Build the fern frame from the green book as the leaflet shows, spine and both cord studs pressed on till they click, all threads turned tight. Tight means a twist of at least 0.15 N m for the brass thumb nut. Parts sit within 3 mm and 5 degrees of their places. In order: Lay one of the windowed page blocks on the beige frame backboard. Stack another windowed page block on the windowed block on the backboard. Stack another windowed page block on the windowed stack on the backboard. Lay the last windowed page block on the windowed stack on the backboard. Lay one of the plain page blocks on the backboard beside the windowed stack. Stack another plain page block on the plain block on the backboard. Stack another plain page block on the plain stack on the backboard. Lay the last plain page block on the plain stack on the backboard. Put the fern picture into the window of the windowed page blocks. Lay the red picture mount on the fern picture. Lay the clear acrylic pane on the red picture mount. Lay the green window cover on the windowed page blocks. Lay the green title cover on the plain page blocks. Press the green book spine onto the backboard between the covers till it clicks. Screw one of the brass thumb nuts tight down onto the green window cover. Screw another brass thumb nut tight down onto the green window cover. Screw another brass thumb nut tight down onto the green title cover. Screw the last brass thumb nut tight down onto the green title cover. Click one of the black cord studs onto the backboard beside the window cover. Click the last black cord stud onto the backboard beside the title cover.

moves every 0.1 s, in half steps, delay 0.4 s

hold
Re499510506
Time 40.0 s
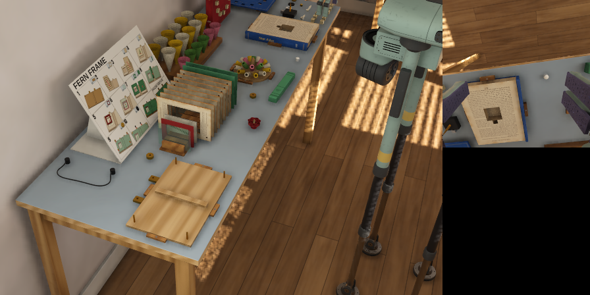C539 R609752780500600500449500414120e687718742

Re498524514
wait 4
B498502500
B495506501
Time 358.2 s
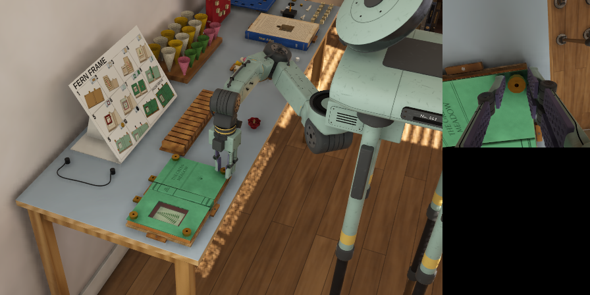C539 R506791585500600500591500458030e547743664

R500500500500382500500e501504503
R499500497500384500500e501498503
R498500499500384500500e498500499
R500500500500384500500e499496497
R501500498500398500469e502494501
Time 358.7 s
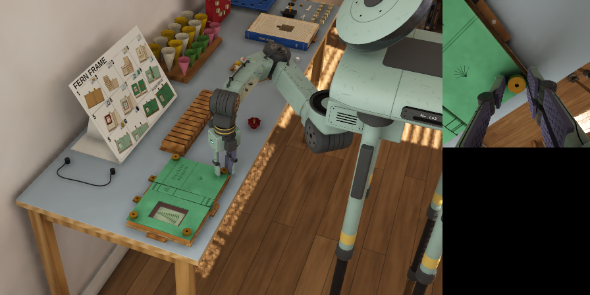C539 R506791585500600500581500558031e546743664

R500500500500476500500
R500500500500560500500e511470501
R499500502500608500500
R502500501500616500500e517452497
R502500501500620500500
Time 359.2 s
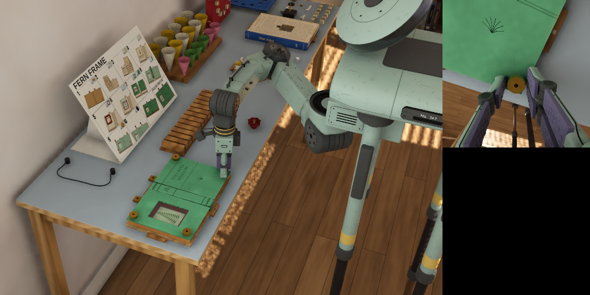C539 R506791584500600500490500599027e546742664

R502500501500618500500e515450492
R502500501500618500500
R502500501500620500500e517446488
R502500501500618500500e509476495
R503500499500618500500
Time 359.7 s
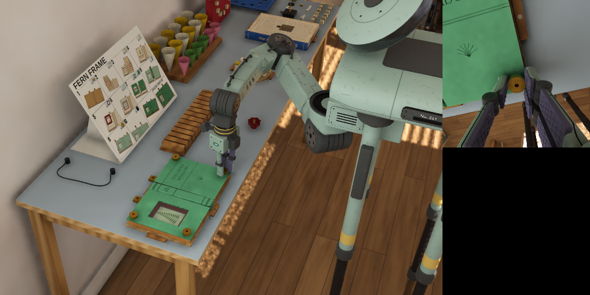C539 R506791584500600500575500566022e550730663

R501500498500616500500e497504501
R501500498500618500500
R501500498500618500500e496508503
R501500498500620500500e499502502
R501500498500618500500e496510503
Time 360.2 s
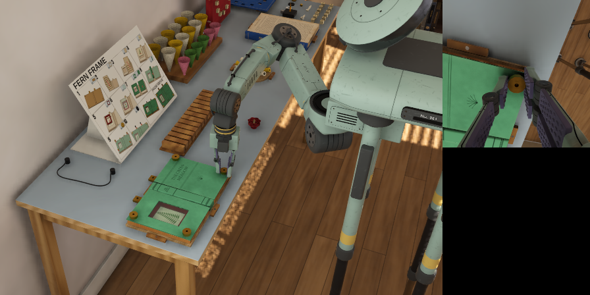C539 R506791585500600500594500466022e553724662

R501500498500618500500e500498500
R499500497500620500500e496506503
R499500497500616500500e500496500
R499500497500620500500e497504501
R499500497500620500500e499494497
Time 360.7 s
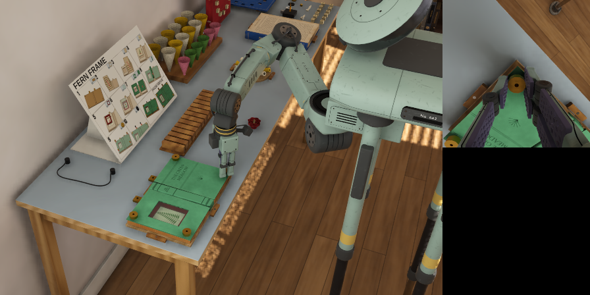C539 R507791584500600500527500404022e552724662

R498500499500618500500e497506501
R498500499500612500500e498500499
R498500499500570500500
hold
hold
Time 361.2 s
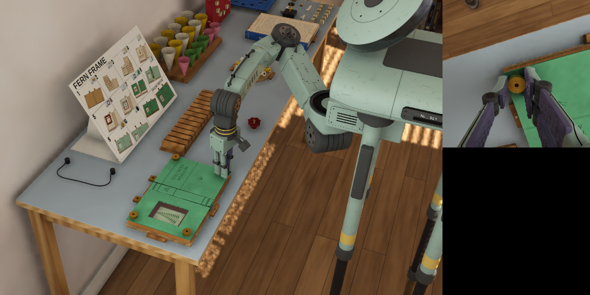C539 R507791584500600500422500438022e552724662

hold
R498500499500544500500
R498500499500582500500
R498500499500566500500
hold
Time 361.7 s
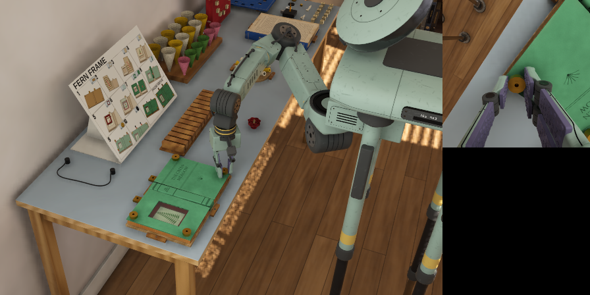C539 R507791584500600500403500475022e552723662

R498500499499506502500
hold
hold
R500500500500468500510
R500500500500434500509
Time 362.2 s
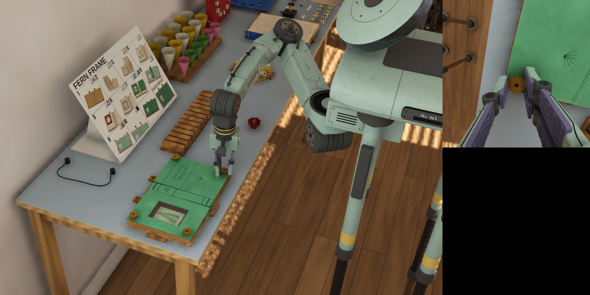C539 R506791584501600500401501513022e553719660

R500500500500416500500e489534508
R500500500500414500500
R502500501500418500500
R500500500500426500469
R500500500500478500500
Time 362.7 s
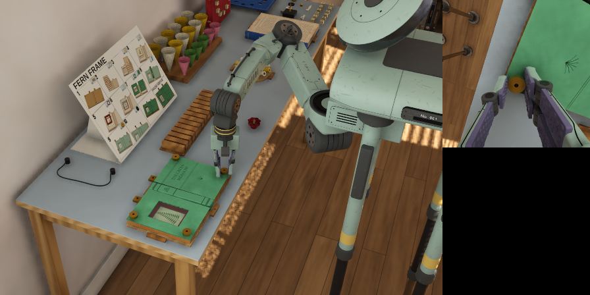C539 R506791584500600500400500492026e552722661

R500500500500536500500e505476494
R498500499500568500500
R500500500500572500500
R500500500500548500500
hold
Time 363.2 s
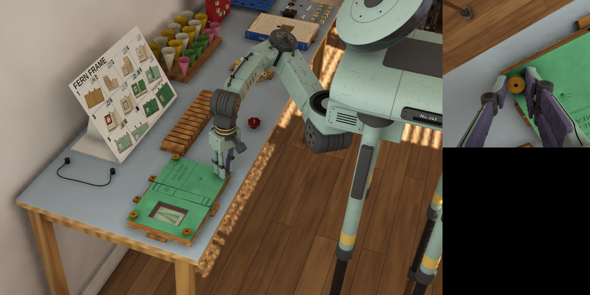C539 R507791584500600500422500438023e550730663

hold
R498500499
R498500499500494500510
R498500499500466500509
R498500499500436500500
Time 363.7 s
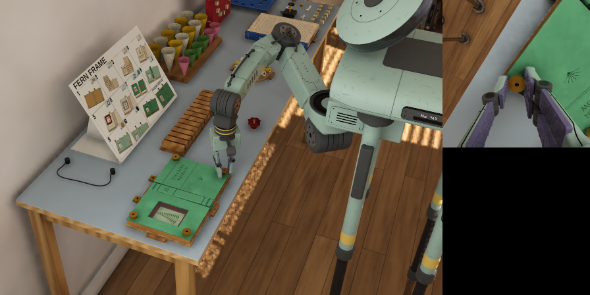C539 R507791584500600500403500477022e552724662

R500500500500418500500
R502500501500414500500e492534507
R502500501500416500500
R500500500500428500468
R500500500500498500500
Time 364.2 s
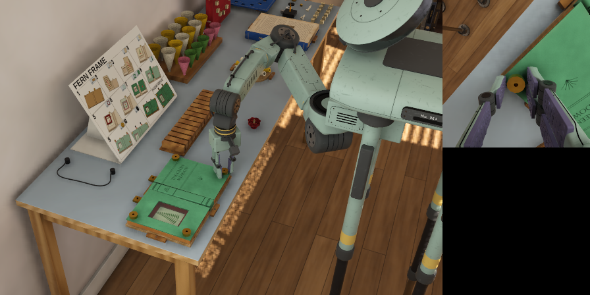C539 R506791584500600500410500456032e551727662

R500500500500576500500e510464494
R501500498500616500500
R498500499500618500500
R499500502500578500500
hold
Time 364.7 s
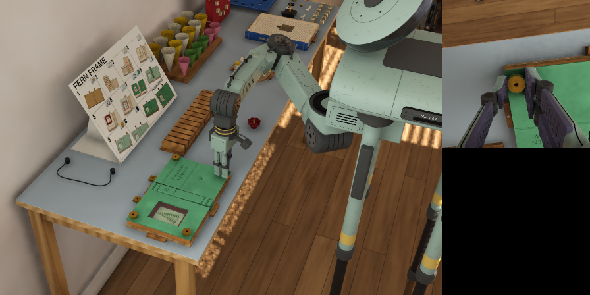C539 R507791584500600500440500420023e550731663

hold
hold
R499500502502504501510
hold
R500500500500502500500
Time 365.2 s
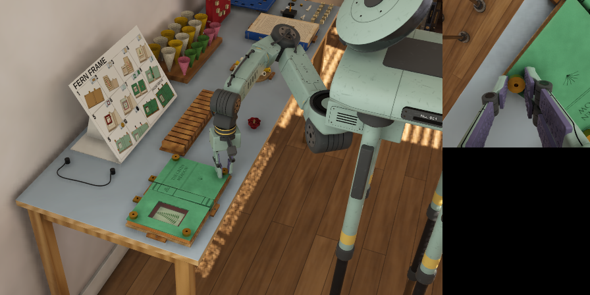C539 R507791584500600500404500473022e552725662

hold
R500498500500494500500
R499494502500482500500
R499486502500466500500
R498480504500450500500e500512504
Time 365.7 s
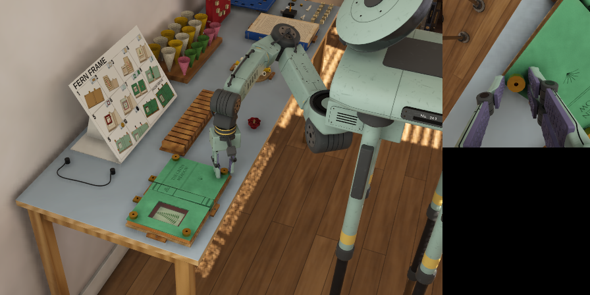C539 R506791584500600500403500475032e552725662

R496476503500438500500e496512503
R498474504500432500500
R498474504500430500500
R498474504500430500500
R496472503502428501500
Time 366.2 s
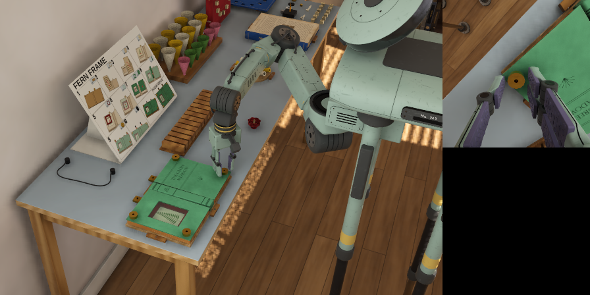C539 R506788585500600500414500449032e552727663

R496472503502428501500
R497472505501428498497e498496499
R497474505501428498500e505480498
R496476509502428501500e512472497
R492484512500428500500e511486501
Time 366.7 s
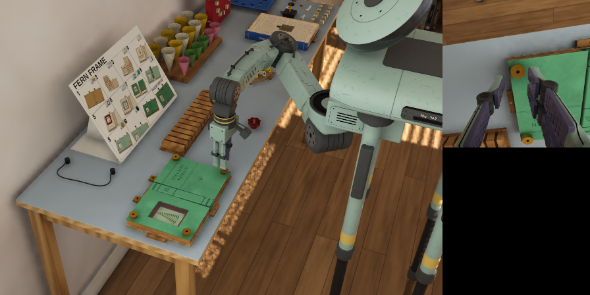C539 R505780585499600500462500408032e549734664

R489490517500426500500e507504503
R488496521500428500500e513502506
R486500524500428500500e515500505
R485500526500428500500e520492505
R486500524500430500500e513504506
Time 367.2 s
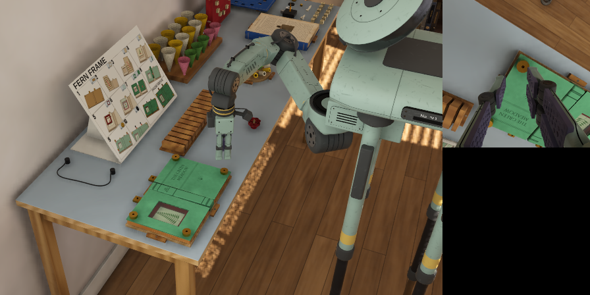C539 R505775587500600500519500402029e551730663

R489500523502436501500e512500503
R490500520502446501500e514492502
R491500514500462500500e511492501
R495500506500478500500
R498500504500490500500
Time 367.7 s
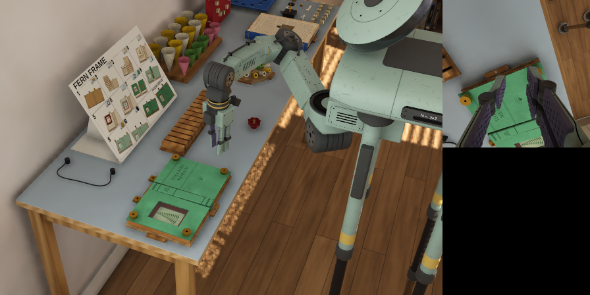C539 R501774593500600500574500433029e554730665

hold
hold
hold
B501502500
B504507500
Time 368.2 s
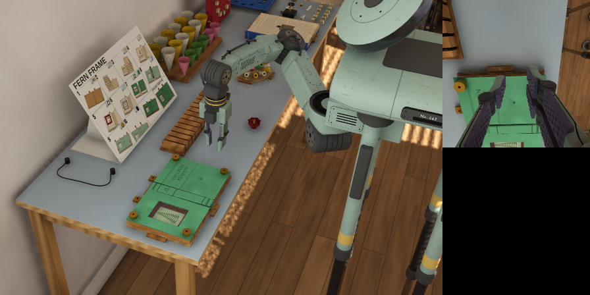C539 R499774597500600500591500459029e556730665

B508515500
B513523500
B517530499
B520535499
B521538499
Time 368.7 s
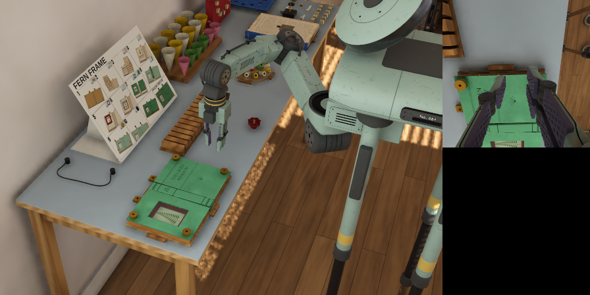C539 R497774595500600500591500459029e554730663

B522540500
B522539500
B522539499
B520535499
B516529500
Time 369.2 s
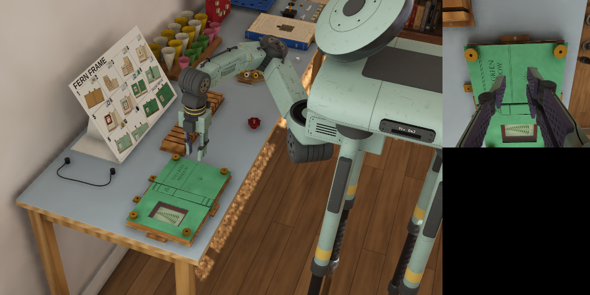C539 R483774583500600500591500458029e541730653

R502500501 B512522500
B509515500
B504507500
hold
hold
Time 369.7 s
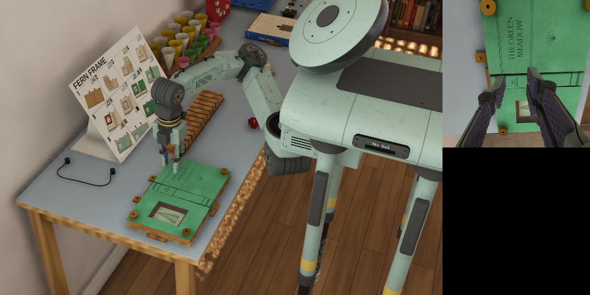C539 R466774570500600500591500458029e523730638

hold
hold
hold
hold
R483504507500502500500
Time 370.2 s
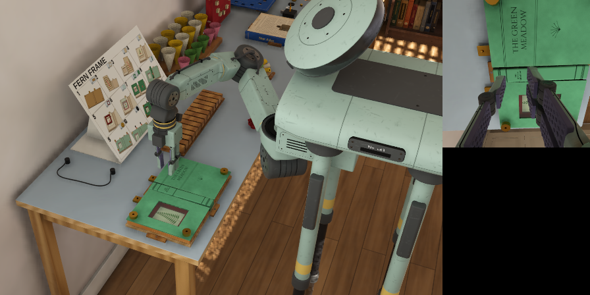C539 R464774569500600500591500458029e521730637

R463508518500506500500
R438514528500510500500
R418518536500512500500e469508491
R402520542500516500500e459502484
R393522546502516501500e453504482
R392522548501516503500e451510481
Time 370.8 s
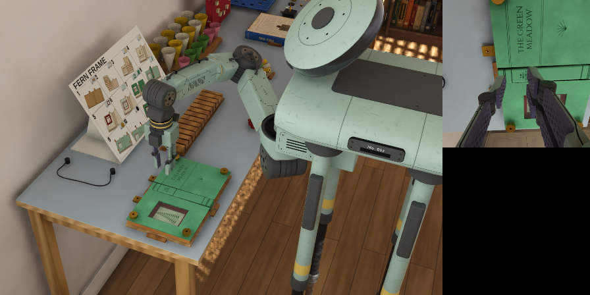C539 R461775570500600500590500456029e520731637

R397522548501516503500e451516481
R409522541501516503500e456514481
R427522531501512503500e462512482
R449524522501508503500e475512488
R466524515501506503500e484510492
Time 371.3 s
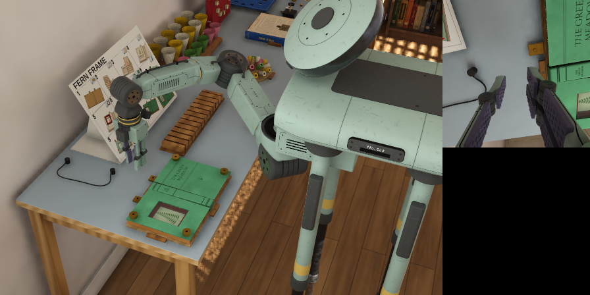C539 R436781581501600500584499445029e509733633

R483516507501504503500
R495506502
hold
hold
R501512503
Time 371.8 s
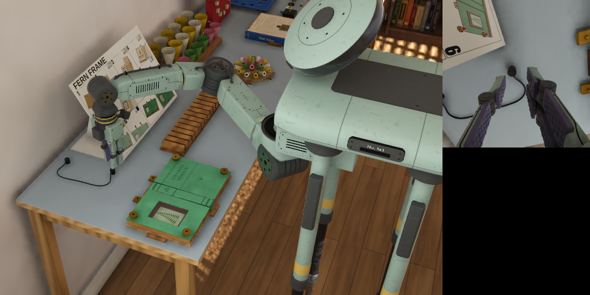C539 R419787589500600500578499437029e499737629

R502524505
R502534505
R501538503
R500534500
R500526500
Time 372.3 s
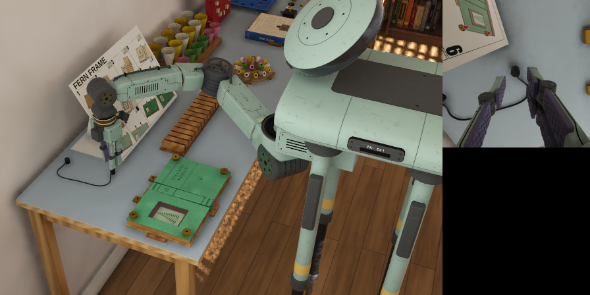C539 R419789590500600500577500437029e500738629

R500514500
hold
R500500500
R500500500500500500478
hold
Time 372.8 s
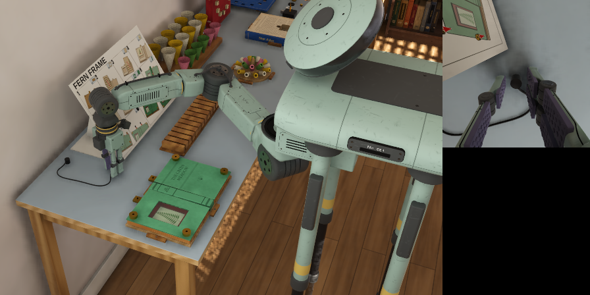C539 R419797590500600500577500437029e500742630

hold
hold
hold
hold
hold
hold
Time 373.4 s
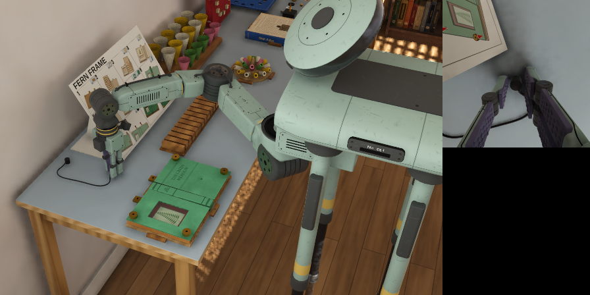C539 R419798590500600500577500437015e500743630

hold
hold
hold
hold
R502478496500508500500e501484498
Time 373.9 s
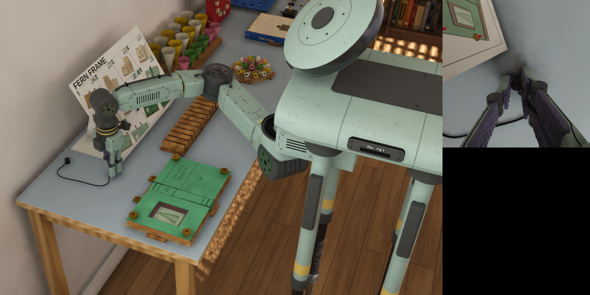C539 R419798590500600500577500437013e500743630

R503454490500518500500e500470496
R506424483500528500500e498454490
R508412475500534500500e496446485
R514414453500542500500
R523432429500544500500
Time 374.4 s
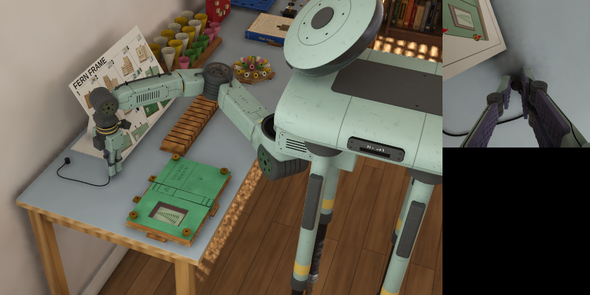C539 R419793589499600500573500432013e500740630

R530462410499544497500
R532486402499542497500e479468474
R529500407498536499500
R526500419500530500500
R521500428498528499500
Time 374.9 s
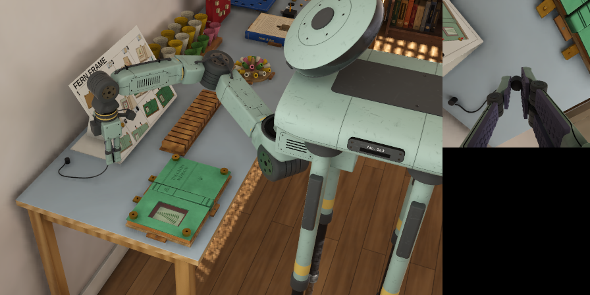C539 R423775578499600501548501412013e499729626

R521502433498526499500
R521502433498524499500e481480475
R521500434500524500500e480480473
R521498434500526500500e470506474
R521500434500526500500e467518477
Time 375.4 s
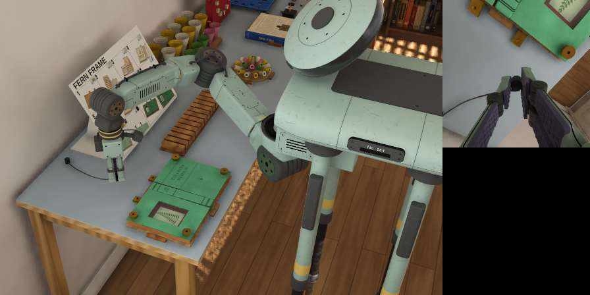C539 R430774554500600500518500402013e492723619

R520500441498530499500e473502474
R516500452500534500500
R509500482500538500500
R498500513500540500500e506508512
R490500544497536501500e513528528
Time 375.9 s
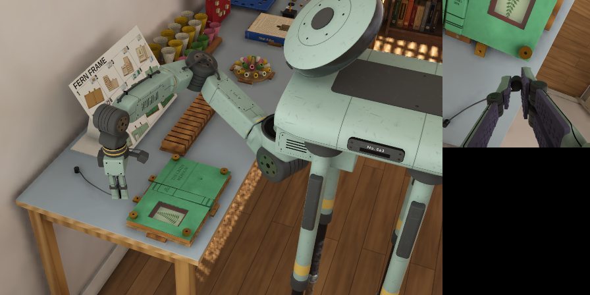C539 R435774537500600500494501400013e485722612

R485500559500530500500e521524535
R483500567500526500500e527510531
R483500567500526500500e531502528
R486508566500526500500e533502529
R490518562502526501500
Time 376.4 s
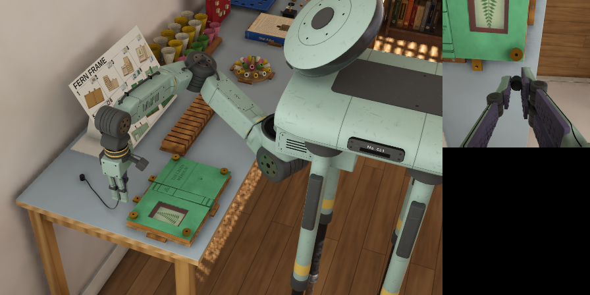C539 R435774540500600500465500406013e486722613

R501534554502528501500
R511548541500528500500
R521552526500524500500
R529546514500518500500
R535532501500510500500
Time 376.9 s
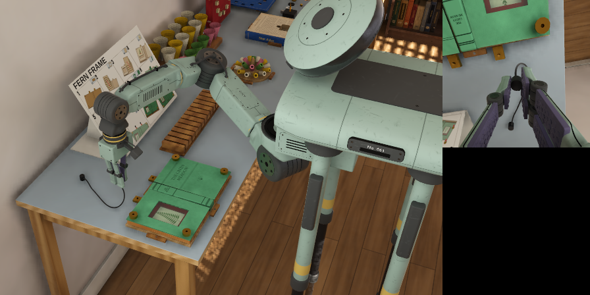C539 R432777557500600500443500418013e493724621

R535516492e517498511
R524506492
hold
hold
hold
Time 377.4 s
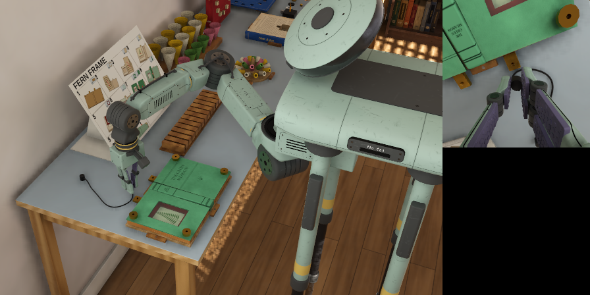C539 R439788561500600500431500428013e500729627

R501512498
R504524497
R505526498
R503520499498502499500
R500516500
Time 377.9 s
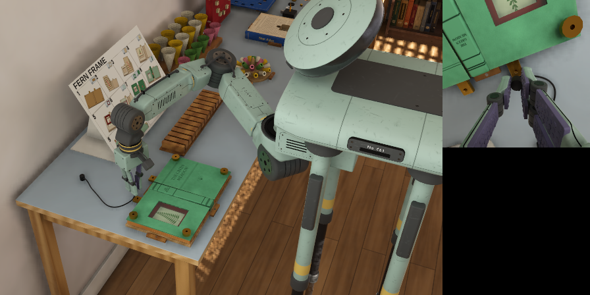C539 R441788560500600500431500428013e501728628

R500514500500500500500
hold
hold
hold
hold
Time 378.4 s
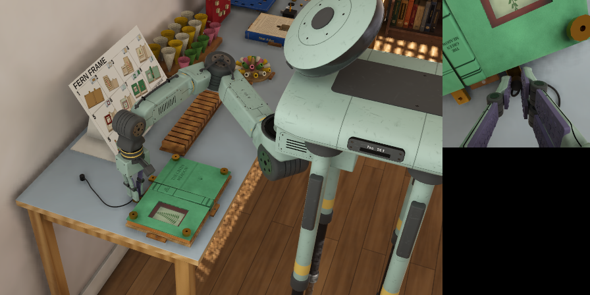C539 R441794560500600499430500428013e501731628

hold
hold
R501500503
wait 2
R499506502
R499512502
R499514502
R499518502
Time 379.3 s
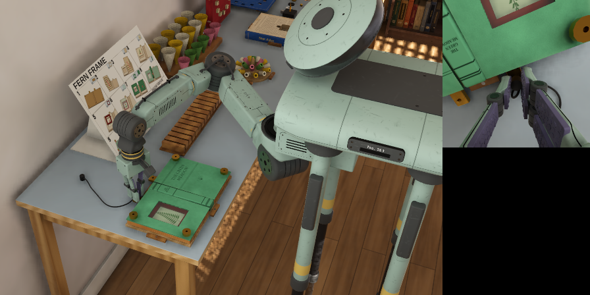C539 R442795560500600500431500428013e501732628

R499522502
R499526502
R499528502
R499532502
hold
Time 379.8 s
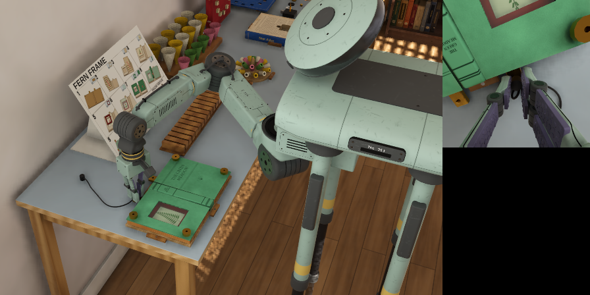C539 R442795560500600500431500428013e501732628

hold
R499516502e502500501
R499504502
R501500503
R499500502500500500510
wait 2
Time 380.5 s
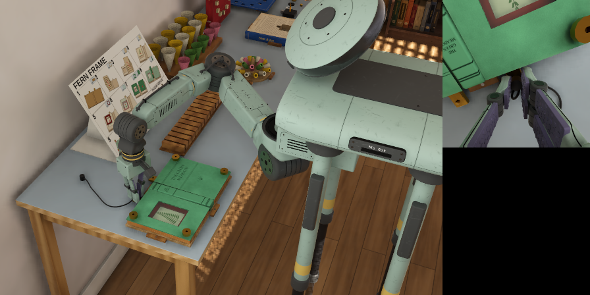C539 R442795560500600500431500428013e501732628

hold
R500498500500498500500
R499492502500490500500
R496482503500478500500
R494470504500462500500
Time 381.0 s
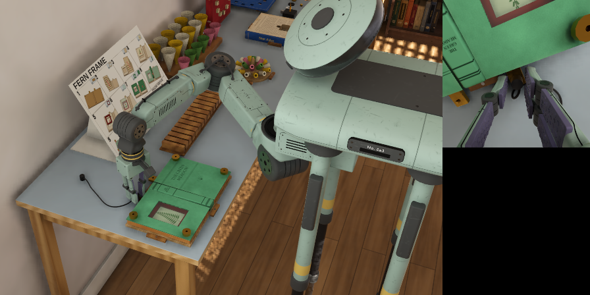C539 R442795560500600500431500428023e501732628

R489460504500448500500
R483460507500440500500e494494495
R475466510500434500506e490498493
R465476517500432500500e486506493
R459486520500430500500
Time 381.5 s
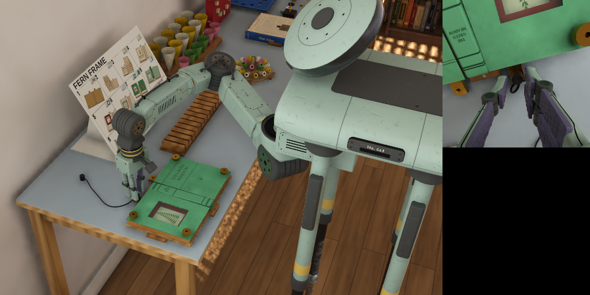C539 R441790561500600500447500415023e501732628

R453494524502430501500
R450500525502432501500
R448502524500432500500e476516486
R448502524500432500500e481512489
R448500524501430503500e478508485
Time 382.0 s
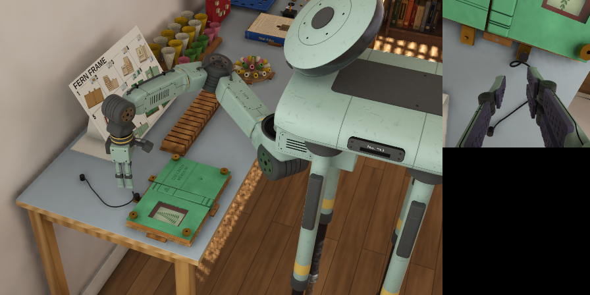C539 R434784564500600499497499400029e498733627

R449500527501430503500e478508485
R450500525500432500500
R450500525500432500500
R448502524501432503500
R450500525501432503500e475502479
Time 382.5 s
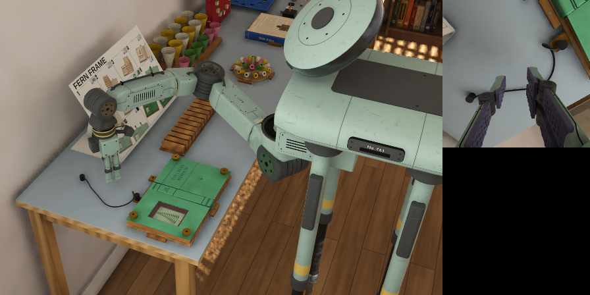C539 R420784570500600500556500417029e492737624

R451500523501434503500e476502480
R454500522499436502500e476498477
R460504518500444500500
R468506516502454501500
R476510513501462503500
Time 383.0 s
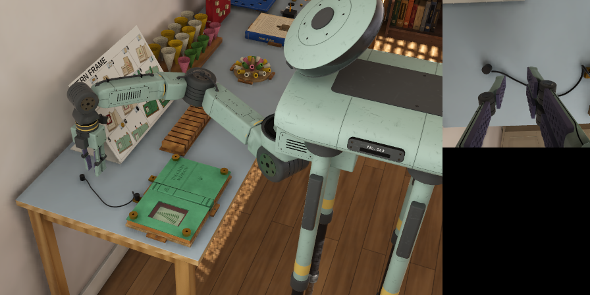C539 R406784578501600500595499470029e484740618

R482516509499466502500
R483518507500470500500
R487514505502476501500
R494506504502486501500
R499502502
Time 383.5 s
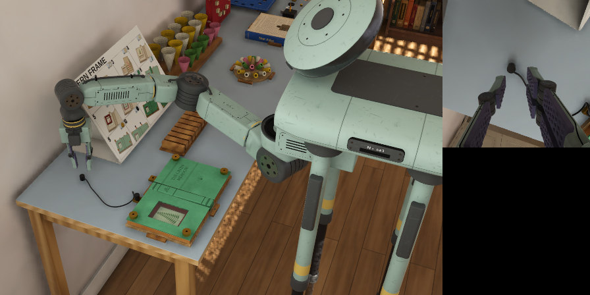C539 R397785582500600499599500514029e480742614

hold
hold
R501506498499492502500
R503514499499484502500
R504526500500482500500
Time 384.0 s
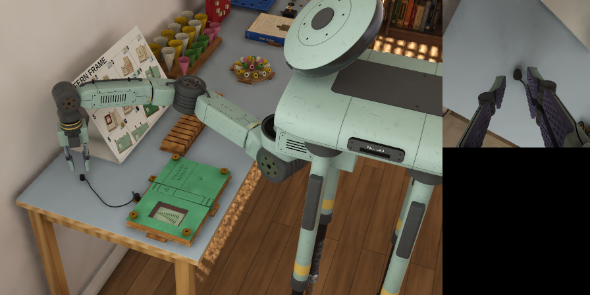C539 R395788583500600500596500528029e479743613

R504534497500482500500e504512506
R503540499498488499500e504514506
R502538501
R500524500500500500500
hold
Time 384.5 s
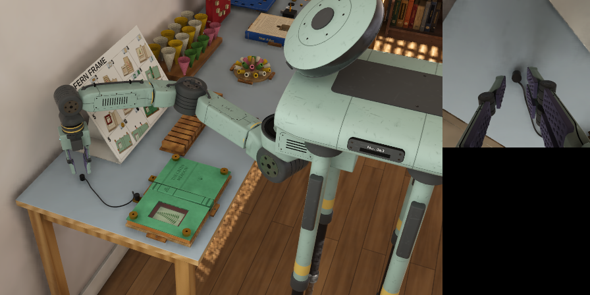C539 R396793583500600500592500539029e480745614

hold
R500498500500500500478
R500500500
hold
hold
